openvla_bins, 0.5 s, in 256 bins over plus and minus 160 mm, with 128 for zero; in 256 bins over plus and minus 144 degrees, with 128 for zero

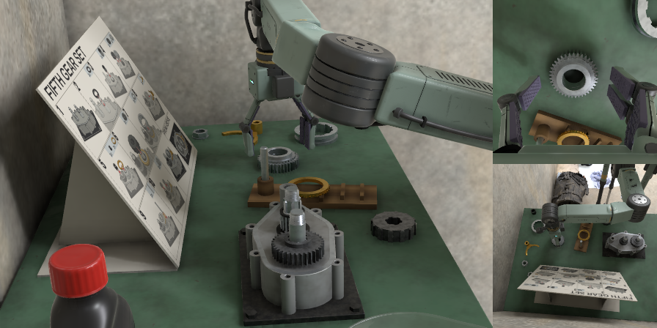R 56 -34 1324, 5 92 39, 96 -16 25, 94. Base. Camera 527, -5 -92 -39

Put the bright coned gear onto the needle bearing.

128 140 133 128 128 128 137 128 128 128
